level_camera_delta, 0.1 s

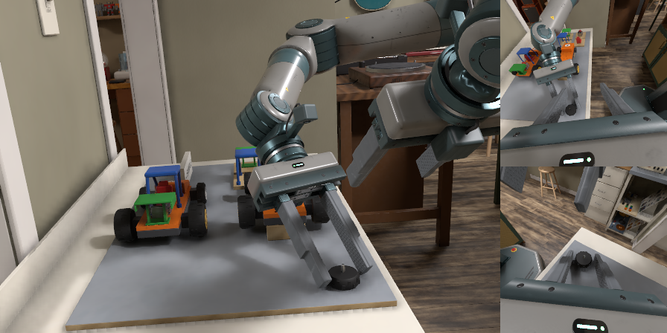R 96 314 559, 33 64 -69, -91 0 -42, 52. L 159 187 566, -15 64 75, 98 0 19, 82. Camera 343, -2 29 96, 100 7 0

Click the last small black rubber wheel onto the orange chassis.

R500500500500500500460 L500500500
